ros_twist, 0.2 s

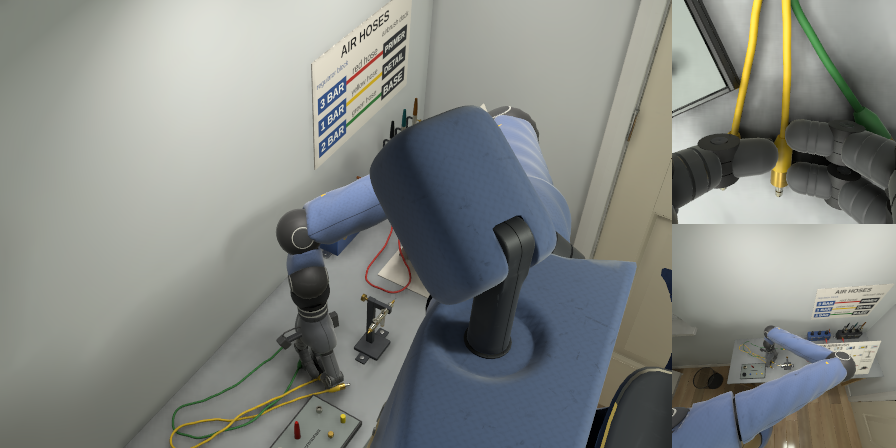R 446 -427 8, -14 9 -99, 81 -57 -17, 5, tips 0 -16 159, 15 10 160, -15 13 160. Base. Camera -25 471 1391, 32 -66 -68, -90 -43 -1

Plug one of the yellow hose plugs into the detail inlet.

twist: {linear: {x: 0.002, y: 0.000, z: 0.023}, angular: {x: -0.02, y: -0.02, z: 0.02}}
gripper: {position: 0.000}
thumb: {thumb_x: 0.000, thumb_y: 0.000, thumb_z: 0.000}
index: {index_x: 0.000, index_y: 0.000, index_z: 0.000}
middle: {middle_x: 0.000, middle_y: 0.000, middle_z: 0.000}
cmd_vel: {linear: {x: 0.000, y: 0.000}, angular: {z: 0.00}}
